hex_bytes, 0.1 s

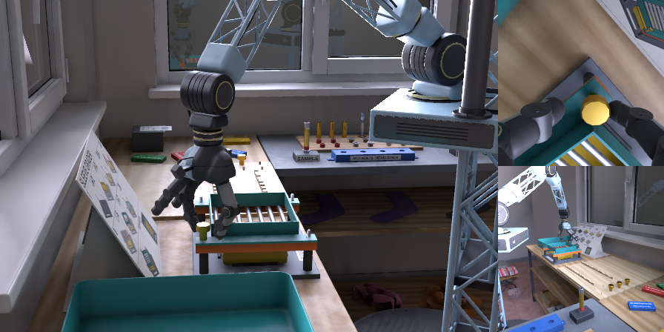R -81 504 1309, 0 100 0, -77 -1 64, 42, tips 0 -29 176, 30 124 157, 0 37 180, -30 125 157. Base. Camera 627, 0 28 96, 100 0 0

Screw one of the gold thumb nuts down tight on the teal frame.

7DC8B5800800800800CFB8008008008008008008007E67F3800800800800800800
